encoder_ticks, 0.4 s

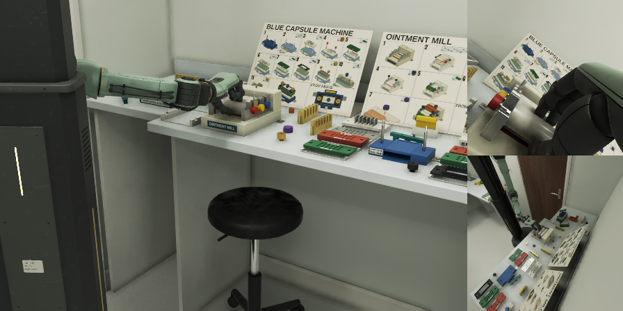R joints 69 -5 83 87 -37 -95, 417 -419 76, 56 -35 -75, 64 -38 67, 31, tips 20 30 149, 32 81 150, 9 81 150, -14 52 67. Torso joints 826. Base. Camera -1262 -509 533, 94 5 -35, 5 -100 -1
2832,1995,2992,3035,1630,965,31,20,30,149,32,81,150,9,81,150,-14,52,67,826,0,0,2048

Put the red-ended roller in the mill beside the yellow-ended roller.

2853,1963,3078,2956,1596,1046,41,19,25,149,31,86,150,9,86,150,-14,50,72,826,0,0,2048
